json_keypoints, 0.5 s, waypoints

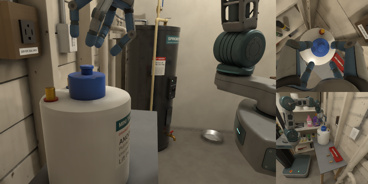R 532 207 387, 31 24 -92, 43 -90 -9, 80, tips 0 -50 158, 50 0 157, 0 49 157, -50 0 157. Camera 262 591 399, 36 -89 -29, -92 -38 4
{"arm": {"points": [494.7, 178.6, 497.3, 511.0, 252.4, 391.4, 553.7, 162.3, 382.5], "thumb": [0.0, -49.8, 157.5], "index": [49.6, 0.0, 156.9], "middle": [0.0, 49.2, 157.2], "ring": [-49.8, 0.0, 157.0]}}

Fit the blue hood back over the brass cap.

{"arm": {"points": [448.2, 141.3, 503.5, 487.8, 234.6, 422.1, 534.1, 147.3, 406.2], "thumb": [0.0, -50.1, 156.7], "index": [49.8, 0.0, 156.9], "middle": [0.0, 50.2, 156.8], "ring": [-50.1, 0.0, 156.9]}}
